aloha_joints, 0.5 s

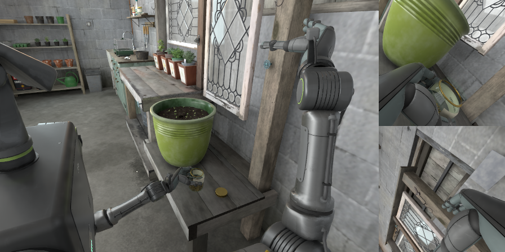R joints 72 15 99 48 -52 81, 702 18 847, 5 99 14, 92 -10 37, 114, tips 18 -13 147, 25 124 148, 5 125 149, -15 125 145, -33 123 122. L joints -6 3 114 -34 -35 115, 617 343 148, 92 -27 -27, -30 -95 -5, 67, tips 18 -12 148, 24 -96 149, 4 -98 149, -15 -100 145, -33 -98 130. Torso joints 489. Camera 213 -423 868, 38 82 -44, 91 -41 1
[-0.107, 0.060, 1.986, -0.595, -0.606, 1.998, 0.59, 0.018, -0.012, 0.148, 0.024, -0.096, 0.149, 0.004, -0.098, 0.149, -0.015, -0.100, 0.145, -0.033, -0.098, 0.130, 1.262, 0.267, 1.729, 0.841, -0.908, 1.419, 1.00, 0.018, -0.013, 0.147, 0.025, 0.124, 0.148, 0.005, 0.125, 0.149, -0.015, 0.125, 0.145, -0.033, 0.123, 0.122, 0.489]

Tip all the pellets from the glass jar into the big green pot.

[0.147, 0.263, 2.252, -0.324, -1.163, 1.491, 0.46, 0.018, -0.045, 0.143, 0.025, -0.078, 0.147, 0.005, -0.087, 0.147, -0.015, -0.096, 0.145, -0.033, -0.097, 0.130, 1.262, 0.268, 1.730, 0.841, -0.909, 1.420, 1.00, 0.018, -0.013, 0.147, 0.025, 0.124, 0.148, 0.005, 0.125, 0.149, -0.015, 0.125, 0.145, -0.033, 0.123, 0.122, 0.489]
